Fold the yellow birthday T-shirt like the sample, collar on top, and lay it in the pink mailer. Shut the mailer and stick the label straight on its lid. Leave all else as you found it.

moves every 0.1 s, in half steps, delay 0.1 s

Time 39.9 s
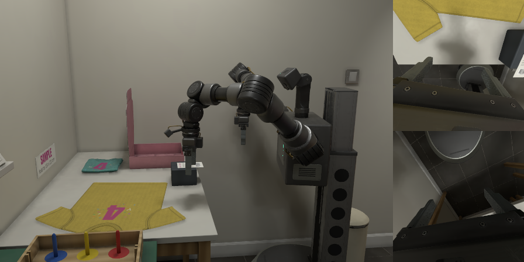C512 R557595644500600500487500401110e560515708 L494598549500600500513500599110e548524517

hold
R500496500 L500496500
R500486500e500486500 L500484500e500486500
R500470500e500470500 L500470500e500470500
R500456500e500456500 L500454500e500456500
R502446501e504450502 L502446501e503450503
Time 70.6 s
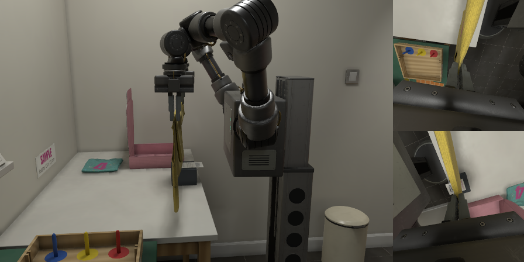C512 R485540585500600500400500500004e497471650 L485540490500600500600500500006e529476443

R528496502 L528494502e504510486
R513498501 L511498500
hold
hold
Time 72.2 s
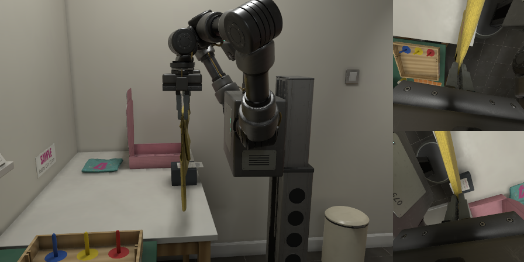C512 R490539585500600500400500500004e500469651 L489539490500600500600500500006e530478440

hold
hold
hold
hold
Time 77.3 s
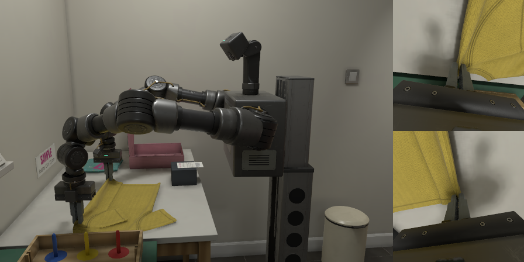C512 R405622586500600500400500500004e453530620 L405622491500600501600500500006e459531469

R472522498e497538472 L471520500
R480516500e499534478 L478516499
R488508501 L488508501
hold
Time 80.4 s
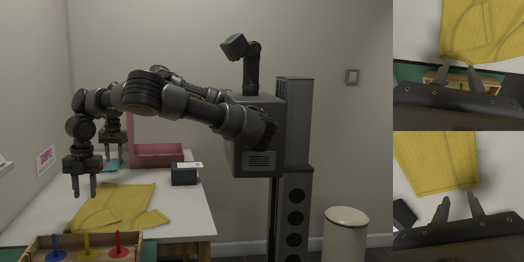C512 R416598585499600500400499500040e458512631 L416598493499600500600501500040e469513460

R583456496 L583456511e544452465
R581456495e526454529 L581456510e545450472
R581456495e531446523 L580456512
R576458497e530452520 L576458512
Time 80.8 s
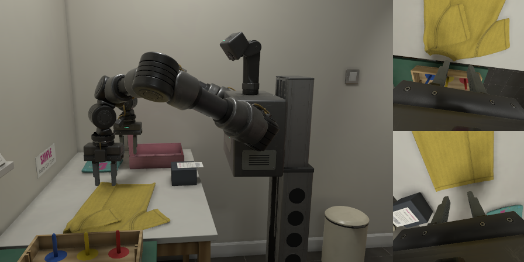C512 R430591584499600500400499500040e462505636 L430591495499600500600501500040e476506455

R549472498 L550472507
R521488498 L521490503
R500500500
L497502501
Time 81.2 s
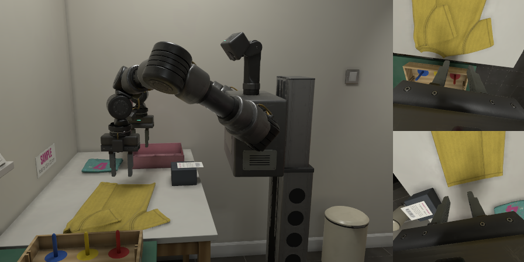C512 R441585584499600500400499500040e466498639 L441585496499600500600501500040e481501451

hold
R506512501500500500496 L515510505500500500496
R511538500 L537536515
R514558504 L554558522
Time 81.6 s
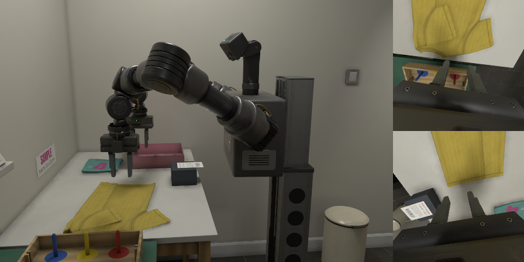C512 R441586584500600500400500500037e466499639 L441586496500600500600500500040e481502451

R515566505 L559566525
R517566506 L562566524
R517564506 L564564524
R515564505 L564564524e476528509
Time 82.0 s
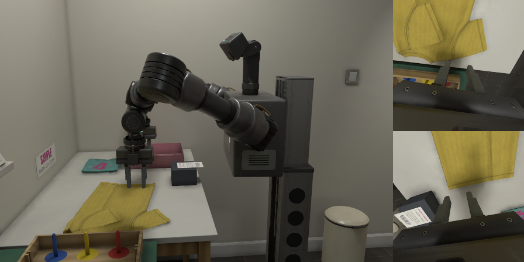C512 R444599585500600500400500500036e461508640 L454600501500600500600500500036e477510449

R515564505 L561564525e473526516
R515564505 L561564525
R518566504 L564566524
R514560504 L551560519
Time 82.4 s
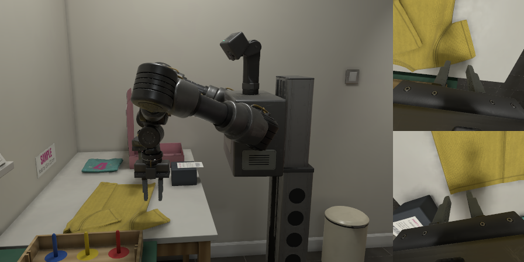C512 R447612586500600500400500500036e457517640 L467613506500600500600500500036e471516453

R508554501 L526554510
R502548501 L507548503
R500548500e491530491 L500548500
R500540500 L500540500
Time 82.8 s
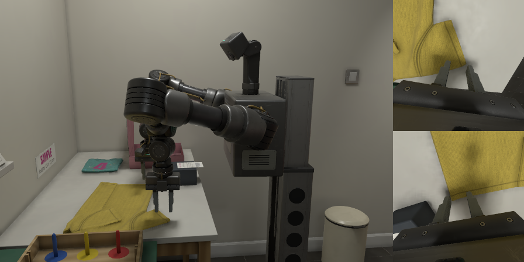C512 R449622586500600500400500500036e455523639 L472622508500600500600500500036e467523455

R500528500 L500528500
R500516500 L500518500
R500514500 L500514500
R500512500 L500510500
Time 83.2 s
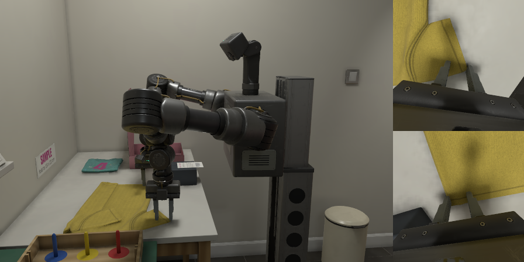C512 R449628586500600500400500500036e454527638 L472629508500600500600500500036e465528456

L500506500
hold
hold
R500504500500500500497 L500504500500500500497
hold
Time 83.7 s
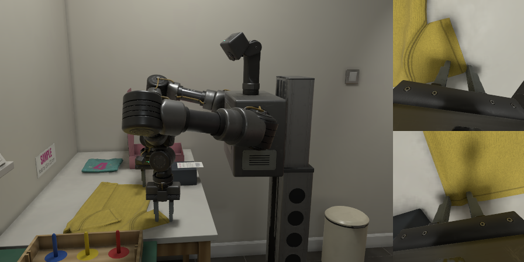C512 R449629586500600500400500500036e453528638 L472630508500600500600500500036e465529456

hold
R500504500501500498497 L500504500500500500497
hold
R500504500500500500497 L498504499500500500497
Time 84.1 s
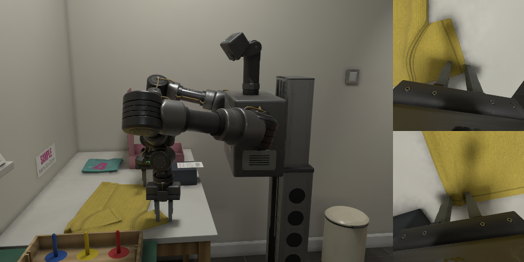C512 R449629586500600500400500500031e453528638 L472630508500600500600500500031e465529456

hold
R500504500500500500497 L500504500500500500497
hold
R500504500499500497497 L501504498498500499497
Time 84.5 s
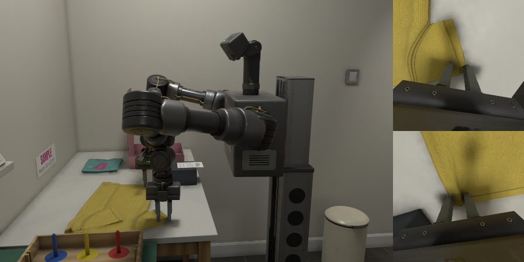C512 R449629586499600500400499500025e453528638 L472630508499600501600501500025e465529456

hold
R500504500500500500497 L498504499500500500497
hold
R502504501500500500497 L500504500501500498497
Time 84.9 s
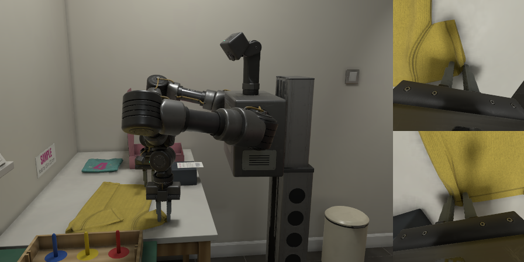C512 R449629586500600500400500500020e453528638 L472630508500600500600500500020e465529456

hold
R499504502501500498497 L500504500500500500497
hold
R500504500501500498497 L501504498500500500497
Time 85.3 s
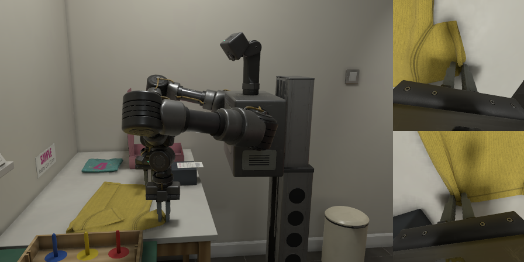C512 R449629586500600500400500500014e453528638 L472629508500600500600500500015e465529456

hold
R500504500500500500497 L500504500498500499497
hold
R500504500500500500497 L500504500500500500497
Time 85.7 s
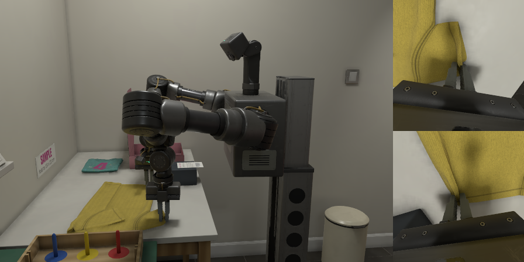C512 R449629586500600500400500500009e453528638 L472629508500600500600500500009e465529457

hold
L500504500501500498497
hold
hold
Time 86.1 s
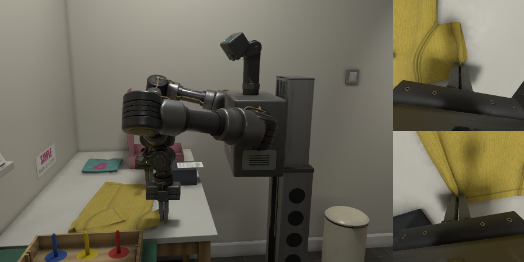C512 R449629586500600500400500501005e453528638 L472629508500600500600500500002e465529456

L500504500500500500500
hold
L500504500500500500507
hold
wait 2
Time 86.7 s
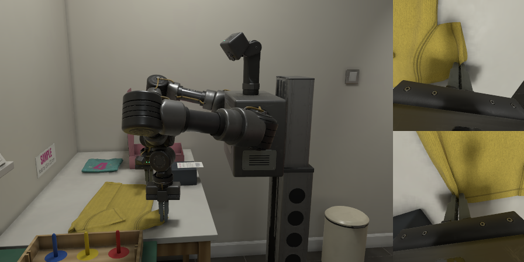C512 R449629586500600500400500501005e453528638 L472629508500600500600500500003e465529456

hold
R500500500 L500498500500500500490
R500496500 L498490499
R499492502 L496472498e510468498
R499488502 L492454499
R497488501 L485444500
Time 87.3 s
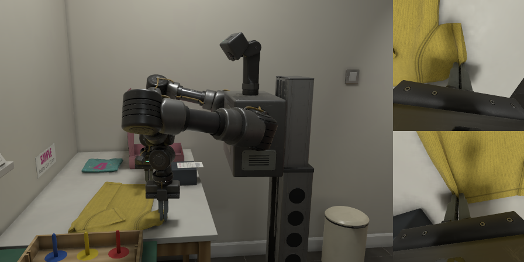C512 R449629586500600500400500500004e454527638 L471627508500600500600500500002e466527456

R496488500 L476446500
R492490499 L464450501
R489490500 L456454500
R488492501 L450458499
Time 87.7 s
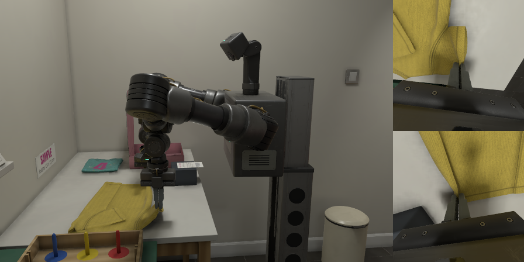C512 R447626586500600500400500500004e454525638 L466615508500600500600500500002e470517454

R488492501 L443462500
R487494501 L438468501
R485494500 L434476501e498484514
R485496500 L429484501e494488519
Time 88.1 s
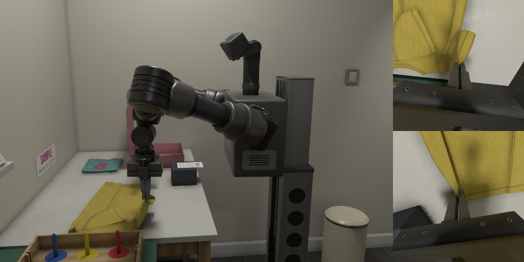C512 R445625586500600500400500501004e454525638 L456609508500600500600500500002e471514454

R485496500 L426488499
R484498502 L426496499
R484500502 L426502499
R485502500 L428512500
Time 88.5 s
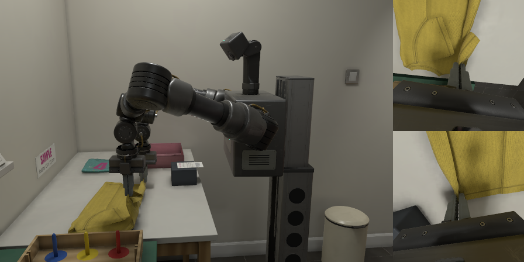C512 R442624586500600500400500500004e454524638 L441606508500600500600500500002e469513459

R485502500 L429518501
R485502500 L436524502
R487504501 L440530501
R489506500 L447534500e478524534
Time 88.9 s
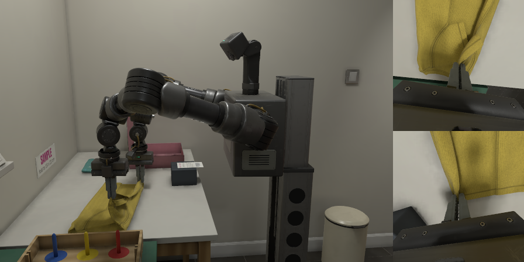C512 R439624586500600500400500501004e454525637 L426610508500600500600500500002e463518466

R489508500 L452540500e479526532
R491508500 L461544500
R496508500 L469548501
R496508500 L478550499
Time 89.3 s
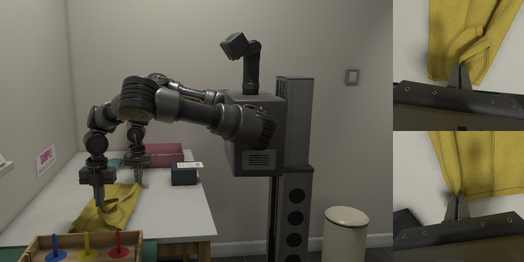C512 R437626586500600500400500501004e454526637 L417618508500600500600500500002e460524472

R498508499 L487548501
L494532499
hold
L500500500
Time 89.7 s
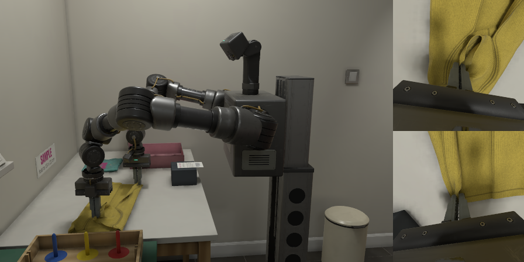C512 R436627586500600500400500501004e453527636 L414626508500600500600500500002e458529473

hold
L500500500
hold
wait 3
R500502500500500500526 L500500500500500500533
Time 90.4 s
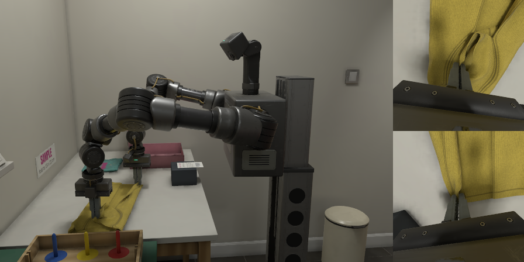C512 R436627586500600500400500500004e453527637 L414626508500600500600500500002e458529473

hold
hold
hold
hold
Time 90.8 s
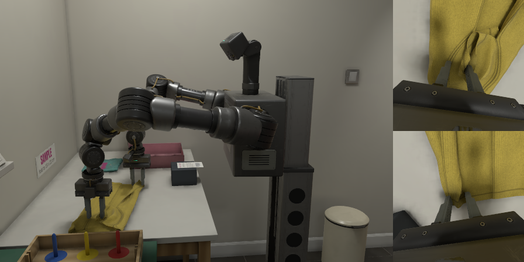C512 R436627586500600500400500500030e453527636 L414626508500600500600500500035e458529473

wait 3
R488500501 L491500500
R476500500 L482498501
R469500501 L476498500
R469500501 L474500499
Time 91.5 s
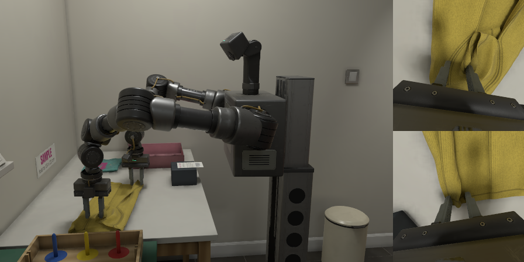C512 R434627586500600500400500500030e453528636 L412626508500600500600500500035e457530474

R469500501 L476500500
R470500499 L476500500
R470500499 L476498500
R468500499 L476500500e492520518
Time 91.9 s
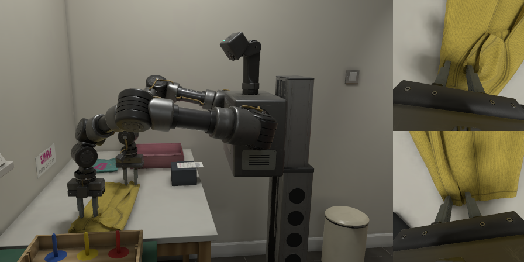C512 R428627586500600500400500500030e453528634 L407626508500600500600500500035e456531478

R470500499 L476500500e493516521
R470498499 L476498500e493514521
R471492500 L478490501e495500526
R473486501 L479482502e496496523
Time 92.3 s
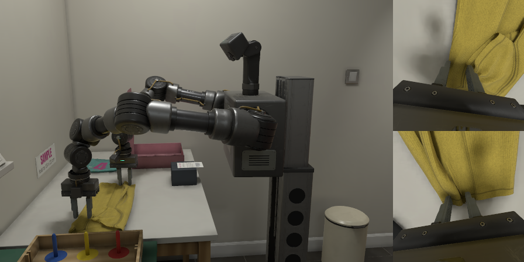C512 R422627586500600500400500501030e453529631 L402626508500600500600500500035e455534482

R475482502 L479476502
R478476501 L480472500
R485464500 L490460498
R494446499 L500444496
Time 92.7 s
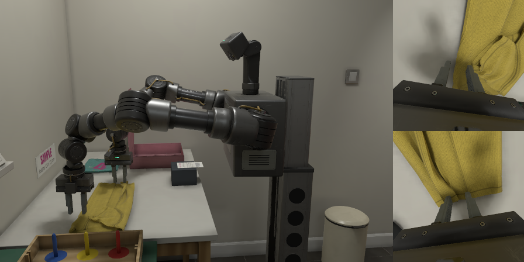C512 R417624586500600500400500500030e453528629 L398622508500600500600500500035e454532487

R500434500 L507434494
R504432502 L511432494
R502434501 L509434495
R499436502 L507434494
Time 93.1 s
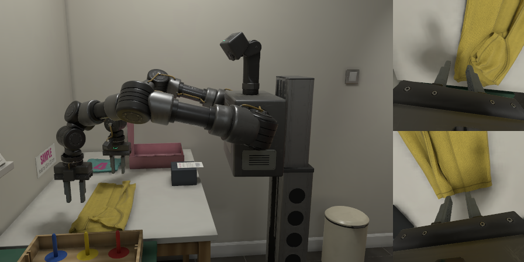C512 R416611586500600500400500500030e456518630 L399608507499600500600501500035e457523485

R498434499 L507434494e513454506
R500438500 L509438495e518450504
R502458501 L507458499e511468505
hold
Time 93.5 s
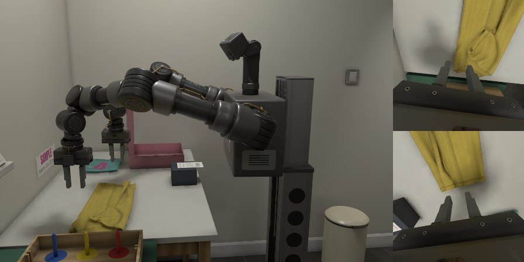C512 R416600586500600500400500500030e458513629 L400597506500600500600500500035e459516485

hold
hold
hold
R502500495500514500540 L505502498500516500540
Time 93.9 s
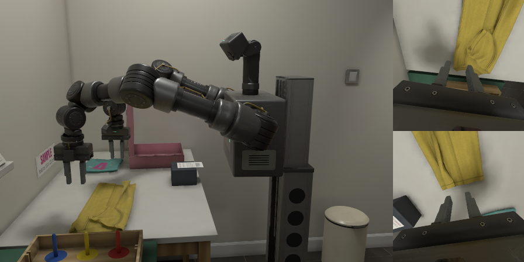C512 R416598586500600500400500500030e459511629 L400595506500600500600500500035e460514486

R500502489500530500540 L508504497500530500540
R499504487500538500540 L509506495500538500540
R498506486500540500540 L509508495500540500540
R501506487500540500537 L509506495500540500540
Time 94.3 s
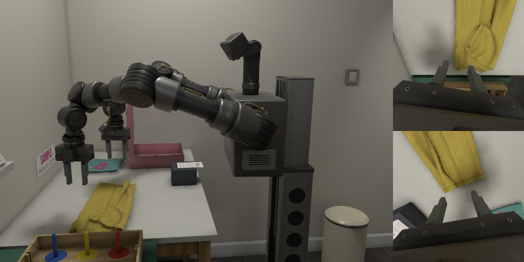C512 R416598585500600500401500517063e458513628 L402596506500600500599500483051e460514484

R501504487500540500500 L510506498500540500535
R501504487500540500500 L510506498500540500500e500502489
R499504487500540500500e501500487 L510506498500540500500
R499504487500540500500e504494486 L509506495500540500500
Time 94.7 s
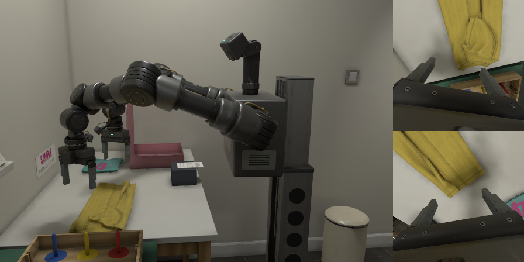C512 R416599582500600500410500543100e457515626 L404597505500600500590500457100e461513482

R499504487500540500500e503496488 L509506495500540500500
R501504487500538500500e498508490 L511506496500540500500e500506485
R499504488500538500500e497510492 L510506498500538500500
R499504488500540500500e498506490 L509508495500538500500
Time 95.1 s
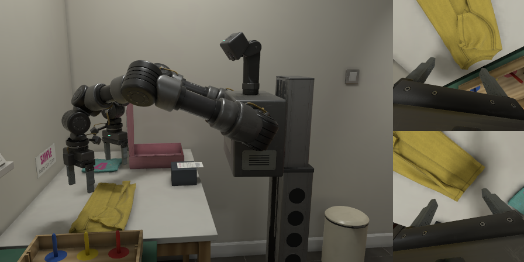C512 R416600579500600500425500566100e457515623 L405598504500600500575500434100e462513480

R499506487500540500500e501500487 L509506495500538500500e503500488
R501504487500538500500 L510506498500540500500e502506486
R501504487500538500500 L510506498500540500500e501506487
R499504487500540500500 L508506497500540500500
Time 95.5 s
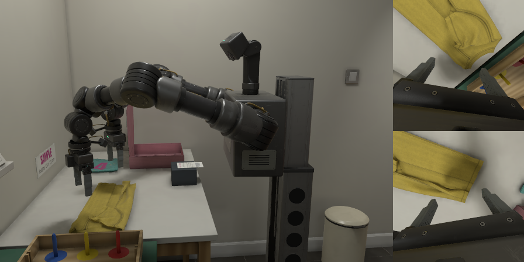C512 R416601577500600500446500584100e457516621 L407600504500600500554500416100e462513477

R499504488500540500500e500504489 L508506497500540500500
R500504489500540500500e502498486 L509506495500540500500e502506486
R501504487500540500500 L511506496500538500500
R499504487500540500500 L511508496500538500500
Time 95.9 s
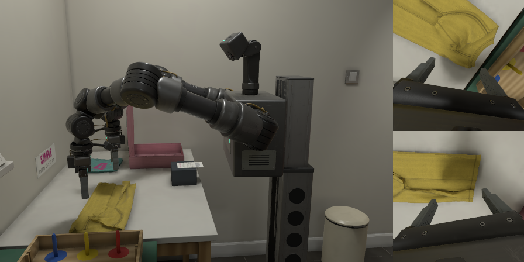C512 R415602574501600500474500597100e457517618 L409601503500600500526500403100e462514474

R499506487500540500500e499506487 L509508495500540500500
R500510489500540500500e501502487 L508510497500540500500e501504487
R501512487502538501500 L510512498500540500500e500512485
R499516487500538500500 L511516496500540500500
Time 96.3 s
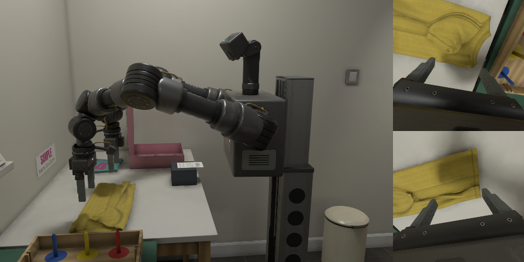C512 R415603572501600500499500600100e457518616 L411603502500600500501500400100e463514473

R499518487500540500500 L511518496500540500500
R499516488500540500500 L508518497500540500500e500510489
R501516487500540500500e499512488 L508516497500538500500e498516486
R499516487499538502500e501506487 L511516496500538500500e498514486
